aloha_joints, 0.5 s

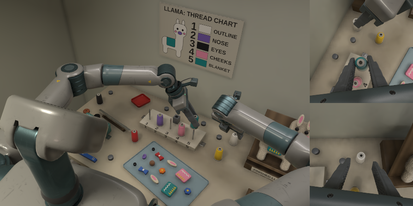R joints 82 48 -87 111 -126 88 88, 684 -310 103, 45 -21 -87, -42 -91 0, 57. L joints 89 11 -90 84 -91 60 -1, 665 -150 139, 13 -48 -87, -96 -27 0, 32. Torso joints 681. Base. Camera -134 -248 921, 71 25 -65, 32 -95 -1
[1.550, 0.188, -1.564, 1.468, -1.586, 1.052, -0.025, 0.25, 1.433, 0.842, -1.512, 1.934, -2.200, 1.540, 1.536, 0.44, 0.681, 0.000, 0.000, 0.000]

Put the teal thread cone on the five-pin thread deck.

[1.525, 0.184, -1.575, 1.461, -1.607, 1.029, -0.031, 0.17, 1.433, 0.842, -1.512, 1.934, -2.200, 1.539, 1.535, 0.44, 0.681, 0.000, 0.000, 0.000]
